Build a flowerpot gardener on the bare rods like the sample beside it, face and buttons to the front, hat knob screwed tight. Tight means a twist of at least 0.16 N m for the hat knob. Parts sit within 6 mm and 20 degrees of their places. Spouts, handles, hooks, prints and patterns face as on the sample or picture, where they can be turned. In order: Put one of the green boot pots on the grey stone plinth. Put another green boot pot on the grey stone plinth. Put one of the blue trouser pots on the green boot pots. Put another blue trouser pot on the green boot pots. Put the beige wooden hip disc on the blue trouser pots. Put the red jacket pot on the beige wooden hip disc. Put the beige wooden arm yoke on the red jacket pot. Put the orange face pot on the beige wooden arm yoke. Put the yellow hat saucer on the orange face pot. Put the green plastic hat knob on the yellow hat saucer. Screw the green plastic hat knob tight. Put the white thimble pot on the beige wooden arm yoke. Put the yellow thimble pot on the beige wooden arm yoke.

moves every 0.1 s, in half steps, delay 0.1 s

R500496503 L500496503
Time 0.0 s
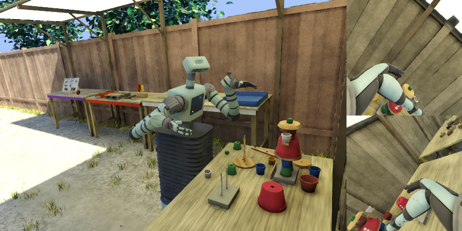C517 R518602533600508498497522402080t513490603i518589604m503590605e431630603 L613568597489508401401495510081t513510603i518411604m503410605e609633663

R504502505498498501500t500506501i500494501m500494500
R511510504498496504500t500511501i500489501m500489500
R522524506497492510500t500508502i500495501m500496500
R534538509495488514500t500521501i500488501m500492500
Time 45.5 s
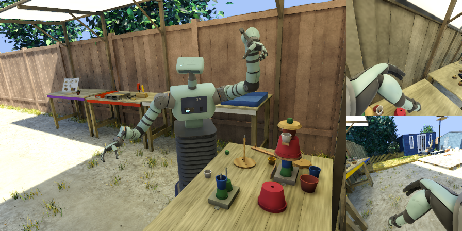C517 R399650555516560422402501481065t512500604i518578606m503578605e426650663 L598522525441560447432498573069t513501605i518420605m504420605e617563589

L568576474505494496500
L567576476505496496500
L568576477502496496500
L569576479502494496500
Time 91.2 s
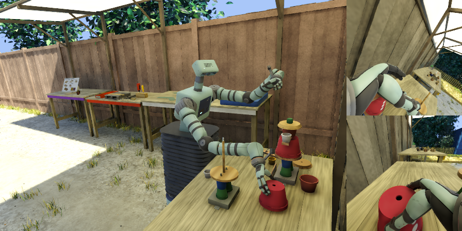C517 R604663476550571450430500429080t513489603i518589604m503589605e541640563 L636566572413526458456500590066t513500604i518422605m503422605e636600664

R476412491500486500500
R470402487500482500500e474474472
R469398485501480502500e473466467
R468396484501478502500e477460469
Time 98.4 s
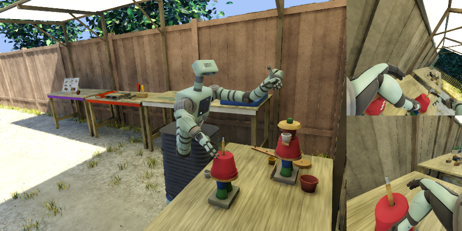C517 R545617495573568492488501401080t513478596i518600598m504601598e507649563 L636566572413526458456500590066t513500604i518422605m503422605e636600664

R539412516497508482500e527466470
R553412518497508480500e535468474
R557416520496510478500e543470478
R561422522494510475500e552478486
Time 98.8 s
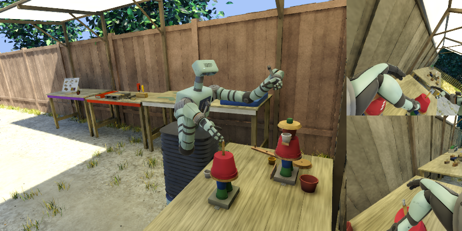C517 R554600498580558487483501401080t513478596i518600598m504601598e511643558 L636566572413526458456500590066t513500604i518422605m503422605e636600664

R568428524493512473500
R573440525493512473500
R576454526491512472500
R567468523491512474500
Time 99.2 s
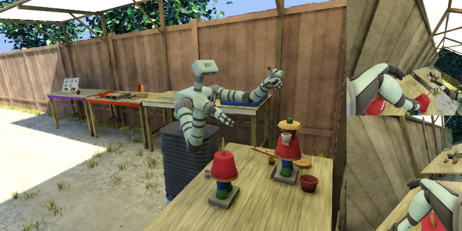C517 R570586502588541476474501404080t513478596i518600598m504601598e523639556 L636566572413526458456500590066t513500604i518422605m503422605e636600664

R554482520493508480500
R536490515495506486500
R521494512496504491500
R510494507
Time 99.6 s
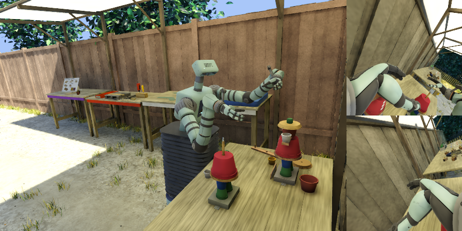C517 R581583505591527468467500405080t513478596i518600598m504601598e532641560 L636566572413526458456500590066t513500604i518422605m503422605e636600664

R502496503499500498500
hold
hold
hold
B500495500
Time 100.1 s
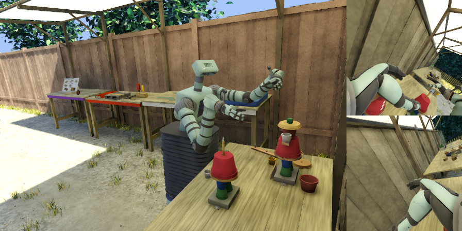C517 R581583505591526468467500406080t513478596i518600598m504601598e532642560 L636566572413526458456500590066t513500604i518422605m503422605e636600664

B500485500
B500474500
B500464499
B499454499
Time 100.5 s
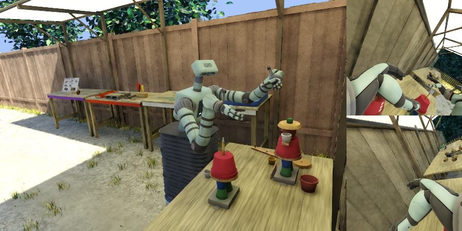C517 R578582500591526468467499406080t513478596i518600598m504601598e526642552 L632565566413526458456500590066t513500604i518422605m503422605e630600655

B499447499
B499441499
B499437499
B500435499
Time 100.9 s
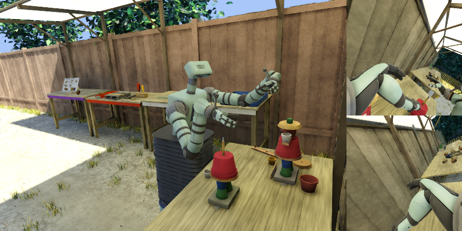C517 R563582479591526468467500406080t513478596i518600598m504601598e511642531 L617565545413526458457500590066t513500604i518422605m503422605e615600634

B500434499
B499435499
B499437499
B499442499
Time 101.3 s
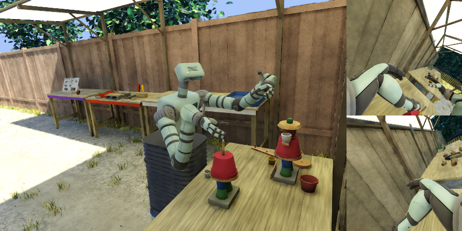C517 R545583455591526468467500406080t513478596i518600598m504601598e495642507 L600566521413526458457500590066t513500604i518422605m503422605e599600610

B500448499
B500456499
B500465499
B499475500
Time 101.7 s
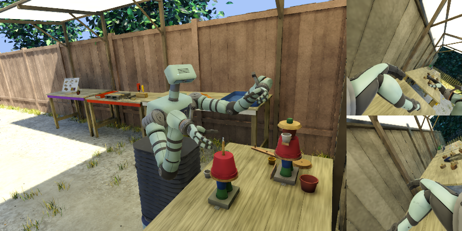C517 R533583438591526468467500406080t513478596i518600598m504601598e485642494 L589566504413527459457500590066t513500604i518422605m503422605e590600597

B500486500
hold
hold
hold
